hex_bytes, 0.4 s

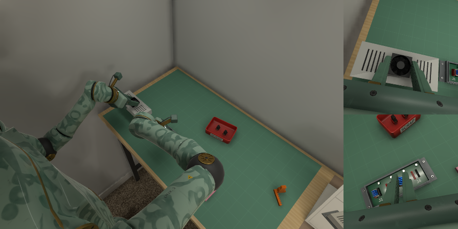R -1 751 485, 55 79 27, 46 -1 -89, 9. L -200 727 669, 49 75 44, 68 -1 -74, 39. Base. Camera 832, -2 78 63, 100 3 0

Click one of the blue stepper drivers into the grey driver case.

7466498F49AD8035EDFFF800800800800800800BC8800800800
